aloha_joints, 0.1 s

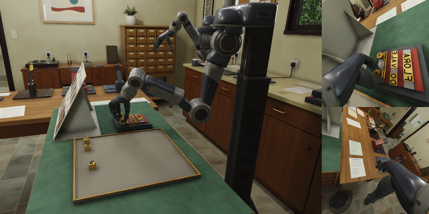R joints 93 72 -43 122 75 -108 27, 340 -401 312, 0 0 -100, 97 -26 0, 96, tips 15 -12 123, 21 106 124, 4 106 125, -13 107 122, -28 104 102. L joints 0 20 7 95 21 -86 -38, 511 166 49, -1 0 -100, -82 57 0, 19, tips 16 -29 124, 25 -63 125, 6 -63 124, -10 -43 56, -22 -42 51. Torso joints 582. Base. Camera 297 1156 446, 3 -95 -32, -100 -4 2
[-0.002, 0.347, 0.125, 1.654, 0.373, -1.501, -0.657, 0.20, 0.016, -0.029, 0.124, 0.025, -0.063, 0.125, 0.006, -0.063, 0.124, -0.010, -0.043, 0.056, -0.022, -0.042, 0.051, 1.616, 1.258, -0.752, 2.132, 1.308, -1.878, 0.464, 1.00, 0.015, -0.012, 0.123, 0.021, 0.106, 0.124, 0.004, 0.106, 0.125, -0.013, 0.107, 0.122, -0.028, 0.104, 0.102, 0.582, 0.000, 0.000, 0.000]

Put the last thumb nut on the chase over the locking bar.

[0.037, 0.390, 0.119, 1.593, 0.456, -1.565, -0.827, 0.04, 0.015, -0.045, 0.119, 0.023, -0.053, 0.122, 0.006, -0.057, 0.122, -0.010, -0.043, 0.056, -0.021, -0.041, 0.051, 1.615, 1.258, -0.752, 2.131, 1.307, -1.878, 0.464, 1.00, 0.015, -0.012, 0.123, 0.021, 0.106, 0.124, 0.004, 0.106, 0.125, -0.013, 0.107, 0.122, -0.028, 0.104, 0.102, 0.582, 0.000, 0.000, 0.000]
